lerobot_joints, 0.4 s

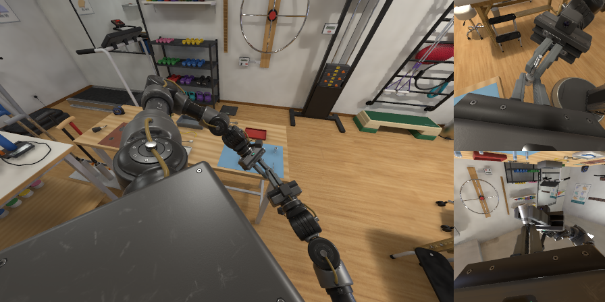R joints 31 -3 -66 84 -13 3 17, 426 282 190, 17 98 10, -96 19 -20, 5. L joints 78 79 -109 121 -16 10 -137, 433 296 159, 34 -74 -58, -94 -26 -22, 16. Torso joints 786. Camera 93 69 683, 37 59 -72, 85 -53 0
{"right_j1.pos": 30.9, "right_j2.pos": -3.5, "right_j3.pos": -65.9, "right_j4.pos": 83.7, "right_j5.pos": -12.7, "right_j6.pos": 2.7, "right_j7.pos": 16.8, "right_grip.pos": 5, "left_j1.pos": 77.6, "left_j2.pos": 79.2, "left_j3.pos": -109.5, "left_j4.pos": 120.9, "left_j5.pos": -16.0, "left_j6.pos": 10.4, "left_j7.pos": -136.5, "left_grip.pos": 15, "t1.pos": 785.8}

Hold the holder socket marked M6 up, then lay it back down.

{"right_j1.pos": 29.9, "right_j2.pos": -3.7, "right_j3.pos": -66.0, "right_j4.pos": 83.0, "right_j5.pos": -11.4, "right_j6.pos": 3.2, "right_j7.pos": 15.6, "right_grip.pos": 0, "left_j1.pos": 77.2, "left_j2.pos": 79.4, "left_j3.pos": -109.5, "left_j4.pos": 121.2, "left_j5.pos": -15.2, "left_j6.pos": 9.9, "left_j7.pos": -135.9, "left_grip.pos": 0, "t1.pos": 785.8}
